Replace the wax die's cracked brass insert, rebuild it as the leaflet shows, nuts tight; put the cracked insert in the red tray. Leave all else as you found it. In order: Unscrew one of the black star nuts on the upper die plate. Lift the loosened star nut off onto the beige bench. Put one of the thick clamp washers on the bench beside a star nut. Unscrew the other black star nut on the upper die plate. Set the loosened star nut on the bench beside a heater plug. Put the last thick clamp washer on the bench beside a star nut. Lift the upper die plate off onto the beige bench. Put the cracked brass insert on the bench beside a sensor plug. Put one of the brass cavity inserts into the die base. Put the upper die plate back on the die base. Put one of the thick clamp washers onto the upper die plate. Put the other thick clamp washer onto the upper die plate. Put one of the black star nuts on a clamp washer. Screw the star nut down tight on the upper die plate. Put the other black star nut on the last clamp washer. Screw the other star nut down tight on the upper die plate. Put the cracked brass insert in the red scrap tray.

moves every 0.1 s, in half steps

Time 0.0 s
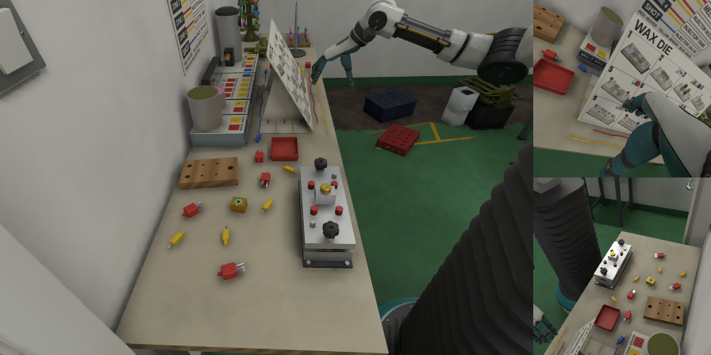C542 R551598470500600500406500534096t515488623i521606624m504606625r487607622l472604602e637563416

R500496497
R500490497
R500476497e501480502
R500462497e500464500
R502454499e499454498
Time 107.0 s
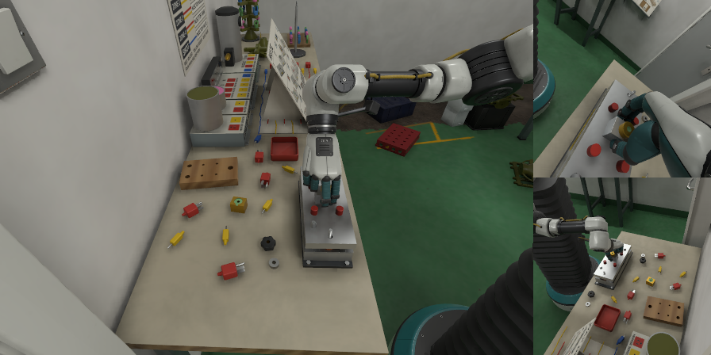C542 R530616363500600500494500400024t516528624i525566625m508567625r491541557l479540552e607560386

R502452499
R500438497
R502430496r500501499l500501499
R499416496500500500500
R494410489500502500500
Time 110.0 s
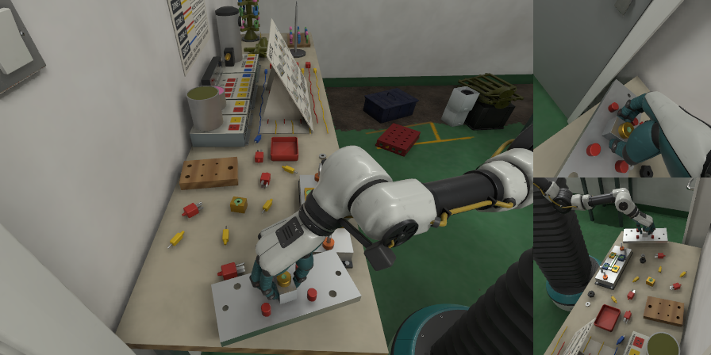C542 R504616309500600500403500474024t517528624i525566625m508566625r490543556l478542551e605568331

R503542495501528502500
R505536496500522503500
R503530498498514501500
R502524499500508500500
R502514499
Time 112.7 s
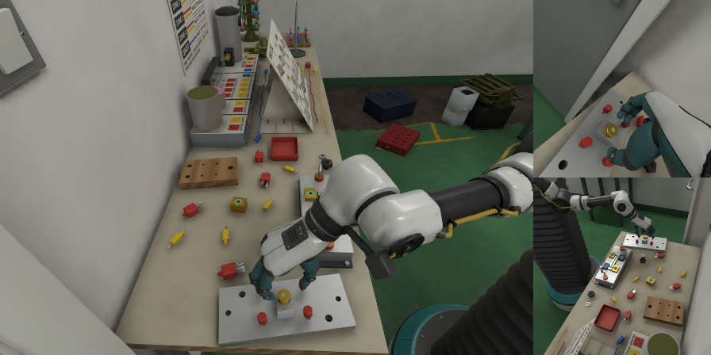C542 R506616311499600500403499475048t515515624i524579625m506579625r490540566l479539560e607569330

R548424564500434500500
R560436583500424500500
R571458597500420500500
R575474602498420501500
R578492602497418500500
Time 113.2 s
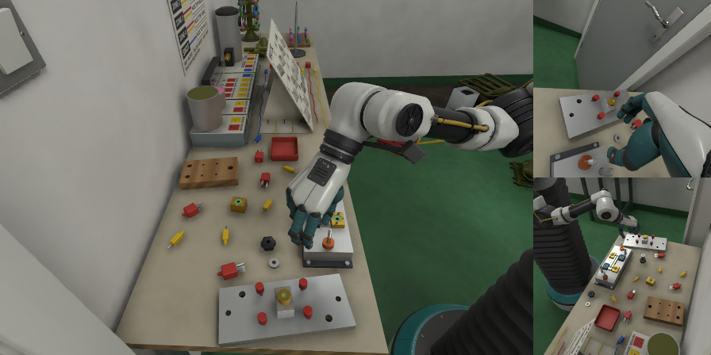C542 R521605333497600499437498423048t515515624i524579625m506579625r490540566l479539560e612573361

R576506600498420497500
R569524594498422497500
R560540583497428500500
R543542558497444500500
R527536535499462498500
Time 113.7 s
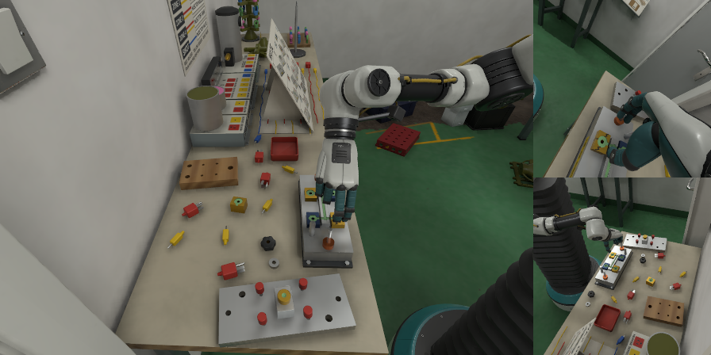C542 R535612351498600497489497401048t515515624i524579625m506579625r490540566l479539560e614564387

R511520514499480498500
hold
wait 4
R500498500
hold
hold
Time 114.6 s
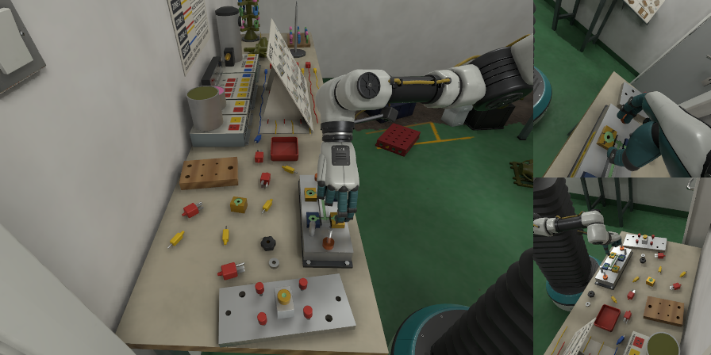C542 R536615353499600496495496400048t515515624i524579625m506579625r490540566l479539560e613563386

hold
R500508497
R500522497
R502538499
R502544499t500506500i500494500m500494500
R503538498t500512500i500488500m500488500
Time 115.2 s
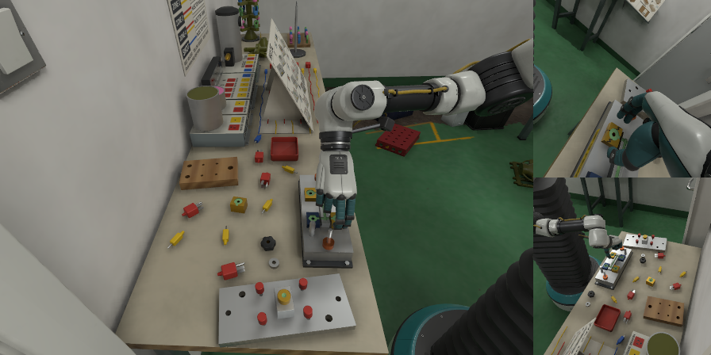C542 R536621353499600496495496400047t515516624i524578625m506578625r490540566l479539560e612565383

R502524499i500488500m500488500
R502510499t500510500i500488500m500489500
Rt500503499i500499499m500499499
R503504500t501513497i499496498m500495497r500501498l500500498
Rt502523493i498492497m499491495r500500497
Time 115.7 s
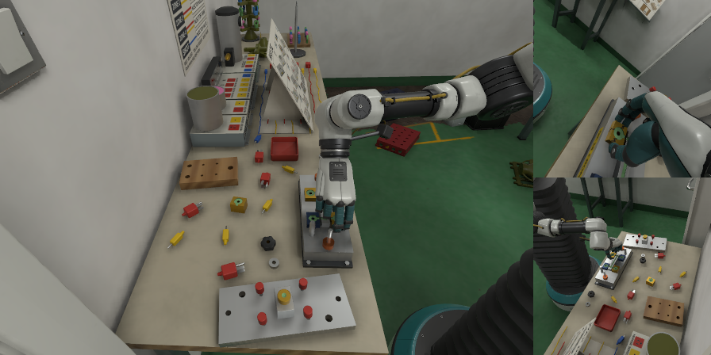C542 R536624353499600497495497400032t515522624i524570625m506570625r490540565l479539559e612566381

Rt502525493i498489497m499489496l501500497
Rt502524493i498487497m499487496r500500497l501501497
Ri499487497r500500497
R502500499r500500497l500500498
R502498499r500500497l500500498
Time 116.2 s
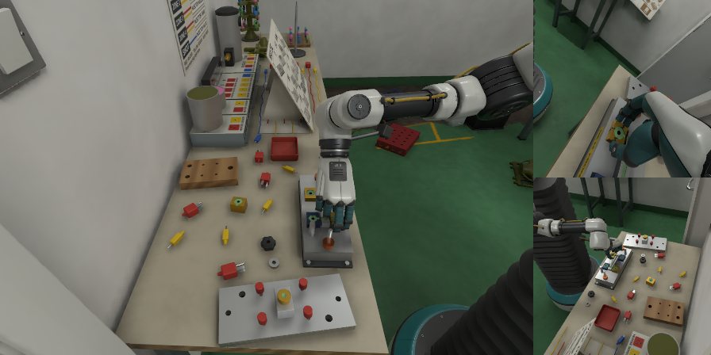C542 R536624353499600497495497400030t515524624i524569625m506569625r490540561l479540555e612566381

R502488499
R502474499t502524493r500501497l500501498
R502456499500502500500
R503442500500504500500
R497430502500514500500r499501499l500501498
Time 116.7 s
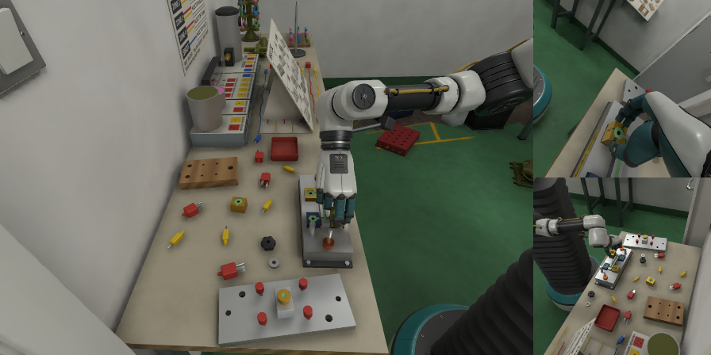C542 R535618353499600497494497400030t515524624i524569625m506569625r490541557l479540553e613564385

R488422504500526500500
R464432513500540500500
R435458518500552500500r500501499
R407490517500558500500
R393518513500560500500
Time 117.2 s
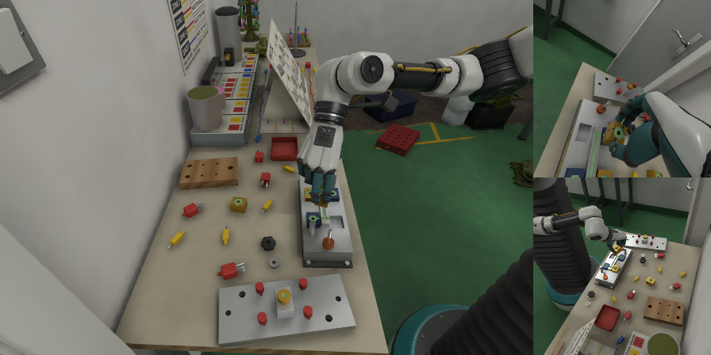C542 R524607357499600497460497408030t515524624i524569625m506569625r490542556l478541551e611561388

R391542510500560500500
R401562509501560502500
R424574507501552502500
R450578504501542502500
R474568500501528502500
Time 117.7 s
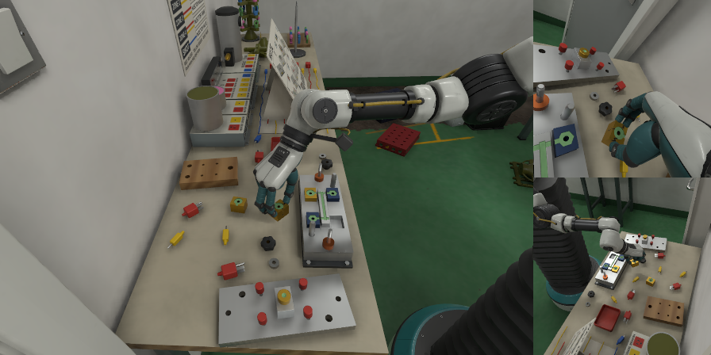C542 R502622359498600497424497435030t515524624i524569625m506569625r490542556l478541551e598561371

R492552499502514503500
R500534497
R503516500
R503506498t501513497i499494499m500494498
R503500498t500499500i500499500m500499500
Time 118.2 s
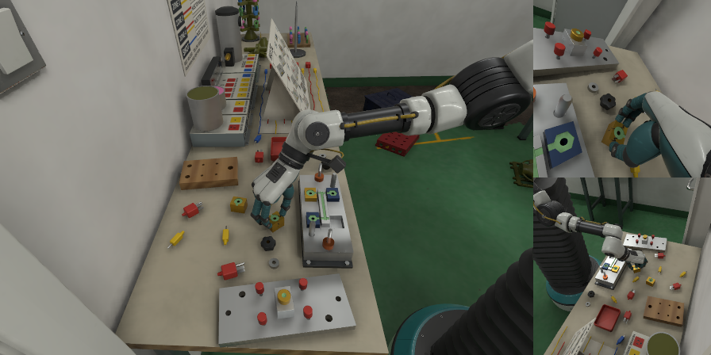C542 R501630359497600498420496440031t515524624i524569625m506569625r490542556l478541551e596561366

Rt500498500i500502500m500502500
R504500499t500496500i500504500m500504500
Rt500492500i500509500m500509500r500499502l500499501
Ri500509500m500509500r500497503l500498505
Rt500495500i500505500m500505500r500499506
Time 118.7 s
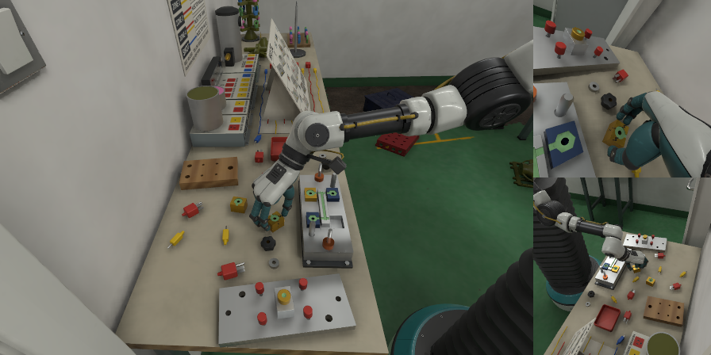C542 R501631359497600498420496440047t515516624i524578625m506578625r490541558l478540552e596561366

Rt500499500r500499504
Rr500500503
Rr500500502l501500502
Rr500500502
Rr500500502
Rr500500502l500500502
Rr500500502
Rr500500502l500500502
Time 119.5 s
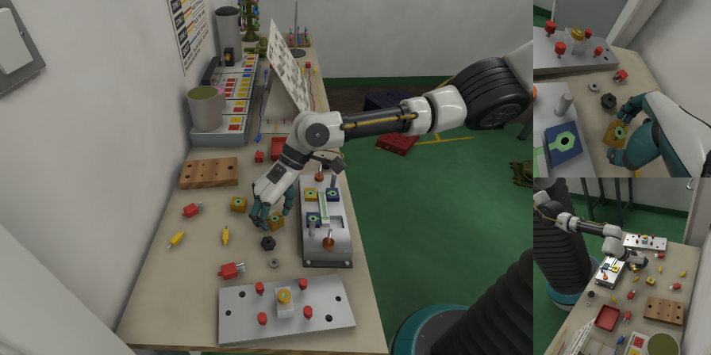C542 R501631359497600498420496440049t515515624i524579625m506579625r490540565l478539559e596561366

R503494498
hold
hold
hold
R504486499500502500500
R505472503500504500500
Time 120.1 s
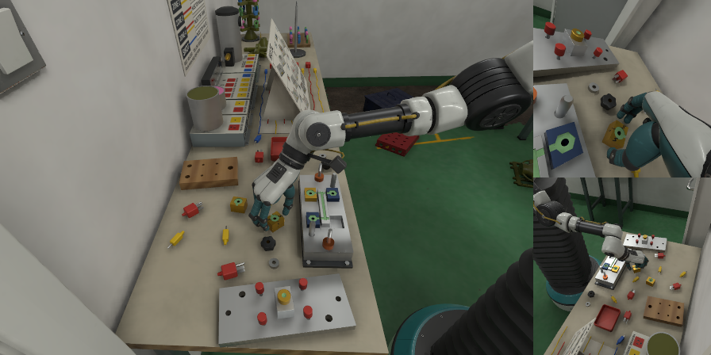C542 R501630359497600498420496440049t515515624i524579625m506579625r490540566l478539560e597561366

R506452518500518500500
R510440538500532500500
R516440569500554500500
R520448594500568500500
R524466611500578500500
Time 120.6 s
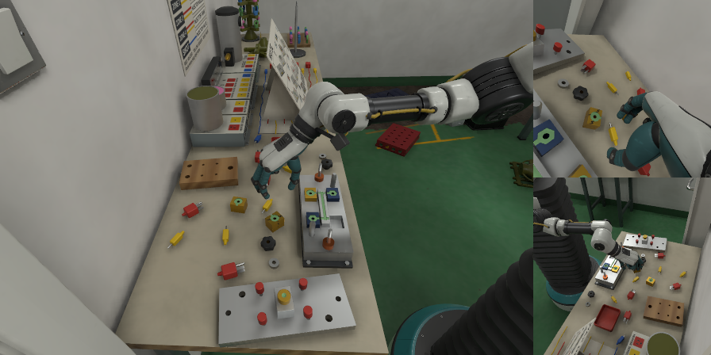C542 R504618374497600499403497475049t515515624i524579625m506579625r490540566l478539560e607565377

R523480617500580500500
R523498617500578500500
R520506606501572502500
R516512579501556502500
R512512551502538499500
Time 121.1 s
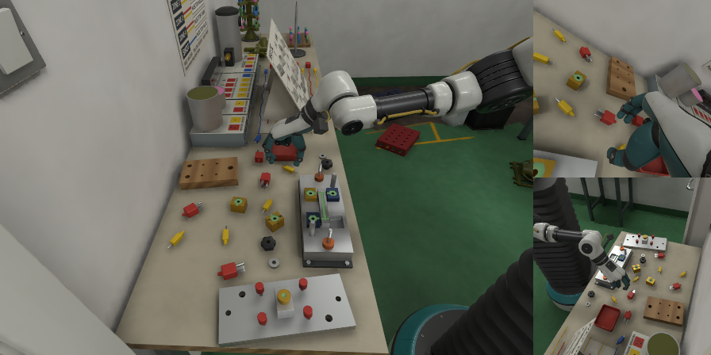C542 R509618398496600501405496531049t515515624i524579625m506579625r490540566l478539560e614564386

R507508525502520499500
hold
hold
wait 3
R502498499
R500498497
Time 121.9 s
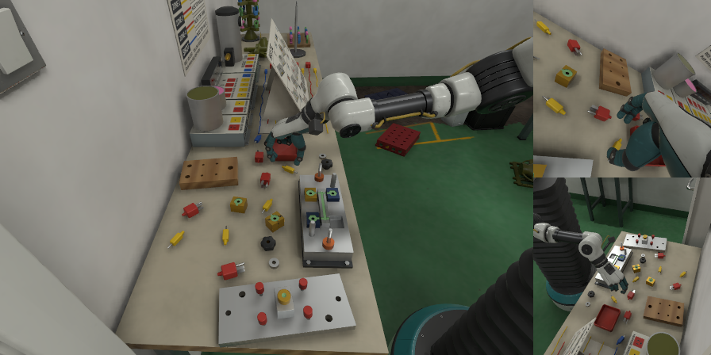C542 R509619401497600502407496537049t515515624i524579625m506579625r490540566l478539560e614565385

R500498497
hold
hold
B503499504
B512497514
B524494527
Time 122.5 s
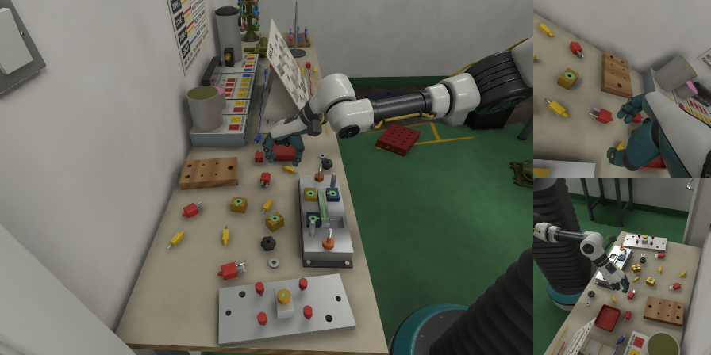C542 R507619398496600501406496535049t515515624i524579625m506579625r490540566l478539560e611565384

B533492538
B536492542
B533493538
B524494527
B511497513
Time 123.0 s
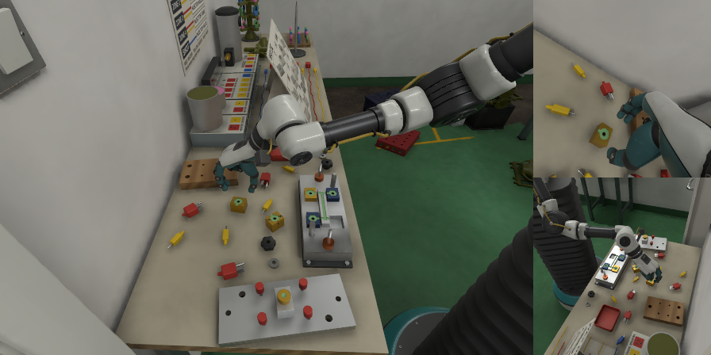C542 R477621375497600501403497523049t515515624i524579625m506579625r490540566l478539560e585565375

hold
hold
hold
hold
hold
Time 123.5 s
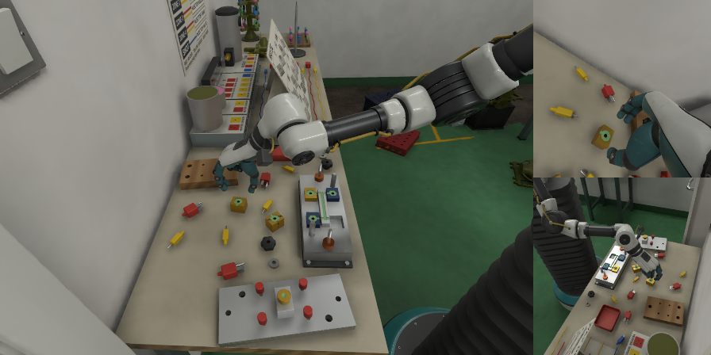C542 R479619375496600501403496523049t515515624i524579625m506579625r490540566l478539560e584565374

hold
hold
hold
hold
R503508498500502500500
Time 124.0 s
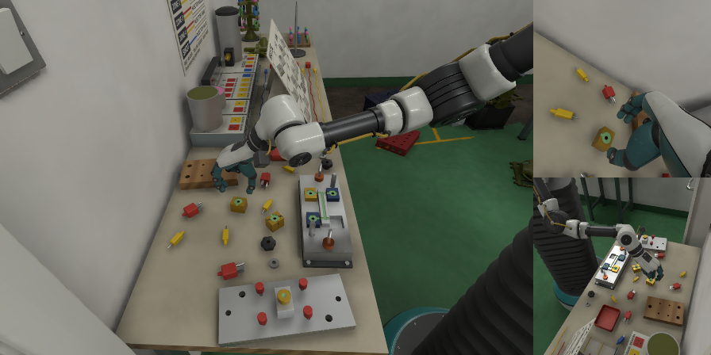C542 R478620374496600501403496523049t515515624i524579625m506579625r490540566l478539560e584565374

R503524498
R502542496500502500500
R502548499500502500500t500506500i500494500m500494500
R502542499t500512500i500488500m500488500
R503528498t500512500i500488500m500488500
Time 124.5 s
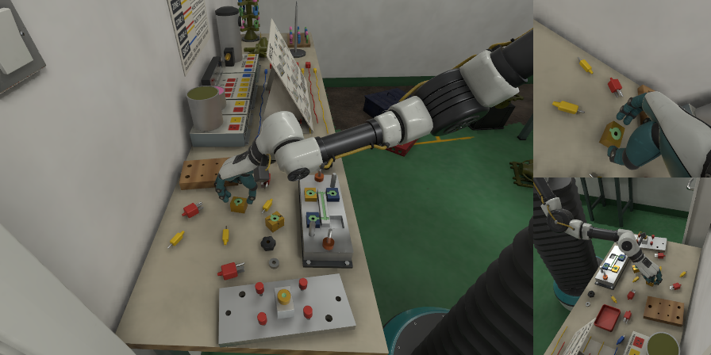C542 R478629374497600501403497524039t515519624i524574625m506574626r490540566l478539560e583566369

R502510499t500511500i500489500m500489500
Rt501503499i500499499m500498499
Rt502513496i499495498m500495497r500500498l500500498
Rt502523493i498491497m500491495r500500497l501500497
Rt502525492i498488497m500488495
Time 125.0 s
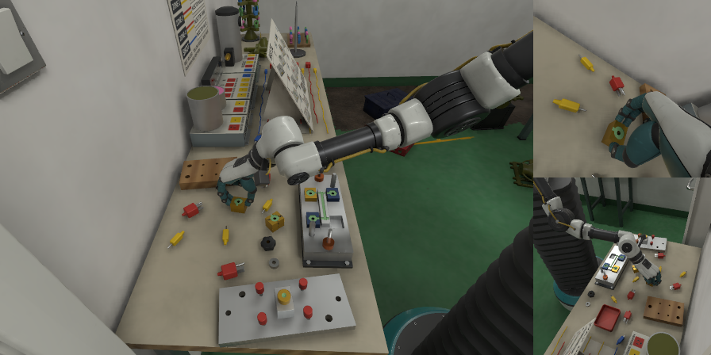C542 R478631374497600501403496524031t515523624i524569625m506569625r490540564l479539558e583566368

Rt502525493i498487497r500500497l501501497
Rr500500497
R502496499m499488496l500500498
R502492499r500500497l500500498
R503476498500502500500
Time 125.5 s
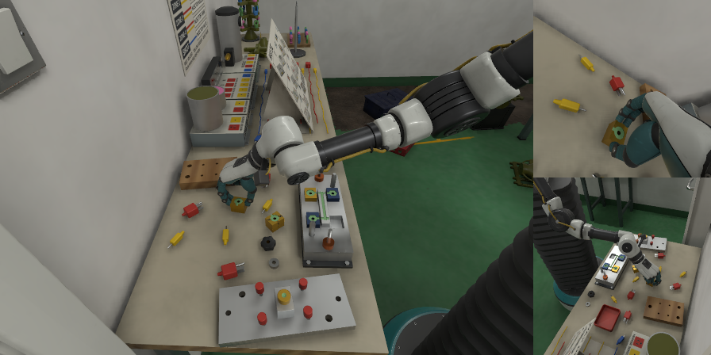C542 R478630374497600501403497524030t515524624i523569625m506569625r490540560l479540554e583566368

R505452496r500501497l500501498
R510422487501508502500
R521400475500516500500
R535400454500528500500r500501498l500501498
R549414433500542500500
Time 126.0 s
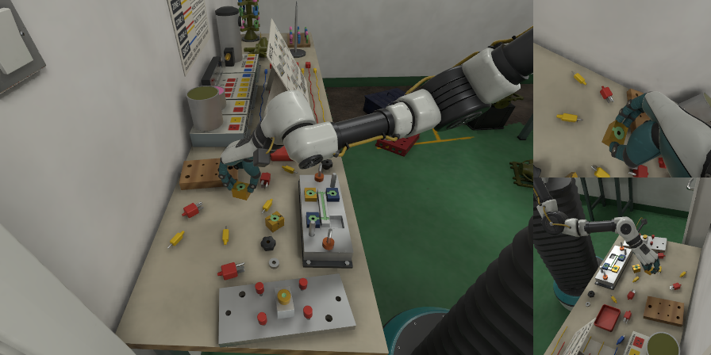C542 R483612368496600501407496537030t515524624i523569625m506569625r490541557l478541552e587566374

R558446419500554500500
R561482416500562500500r499502499
R551508429500560500500
R534522450499548498500
R517518474502528499500
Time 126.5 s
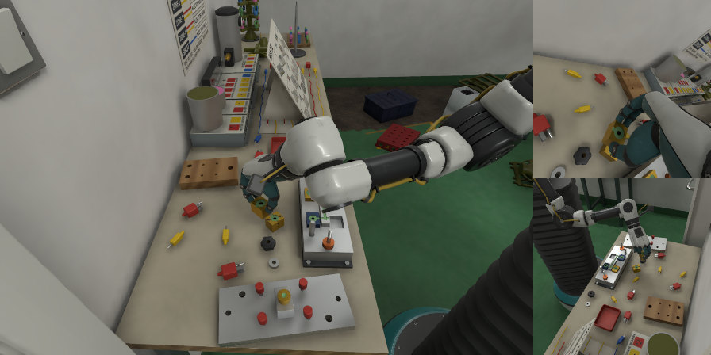C542 R494611352497600502433496574030t515524624i523569625m506569625r490543556l478542551e590574354

R508508491502512499500
hold
R502494499
hold
B499500499
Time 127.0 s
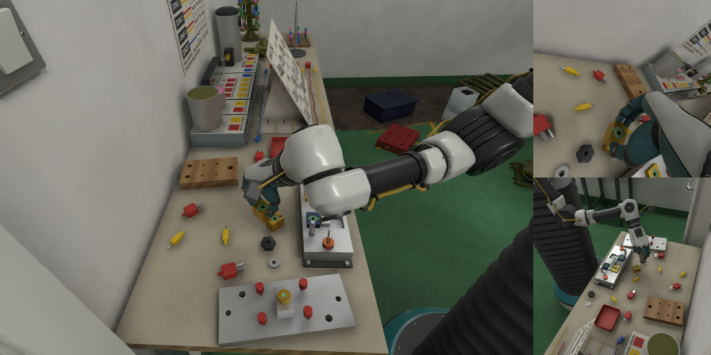C542 R494612352498600503435496576030t515524624i523569625m506569625r490543556l478542551e590574351

B491503489
B476507472
B462511457
B457513452
B461512456
